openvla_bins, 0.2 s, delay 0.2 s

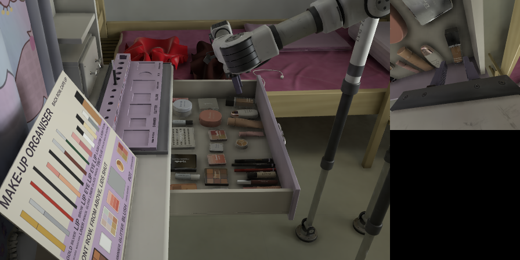R 163 -159 1474, 32 80 51, 12 -57 82, 40. Base. Camera 804, 2 -81 -58

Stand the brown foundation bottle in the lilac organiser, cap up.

128 129 129 128 128 128 92 128 128 128
